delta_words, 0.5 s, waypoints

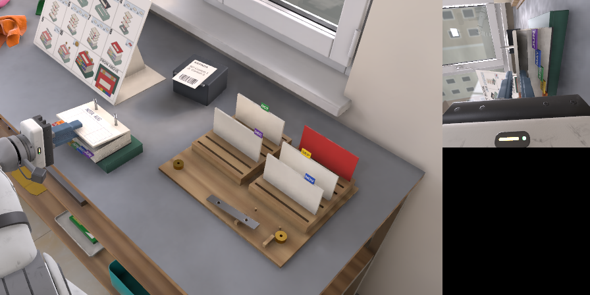R -294 738 791, 68 16 71, -11 99 -11, 13. Camera 826, 4 70 71, 100 -6 0

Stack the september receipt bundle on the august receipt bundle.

R left 10 up 9 near 22 tipnear 2 tipleft 1
